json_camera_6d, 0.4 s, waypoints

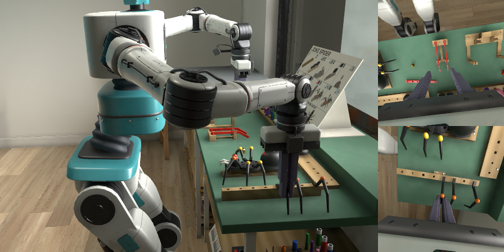R 239 161 923, 2 95 32, 100 -5 6, 7. L 187 -82 1393, 2 95 31, -7 -31 95, 64. Base. Camera 497, -2 -95 -31
{"right": {"position": [0.239, 0.161, 0.923], "rotation": [-0.072, -0.318, 0.945, 0.997, -0.046, 0.060], "gripper": 0.007}, "left": {"position": [0.187, -0.082, 1.393], "rotation": [-0.997, 0.044, -0.060, -0.071, -0.312, 0.948], "gripper": 0.064}, "base": [0.000, 0.000, 0.000]}

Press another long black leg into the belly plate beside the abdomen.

{"right": {"position": [0.238, 0.147, 0.919], "rotation": [-0.080, -0.317, 0.945, 0.997, -0.049, 0.068], "gripper": 0.000}, "left": {"position": [0.187, -0.082, 1.393], "rotation": [-0.997, 0.044, -0.060, -0.071, -0.311, 0.948], "gripper": 0.064}, "base": [0.000, 0.000, 0.000]}
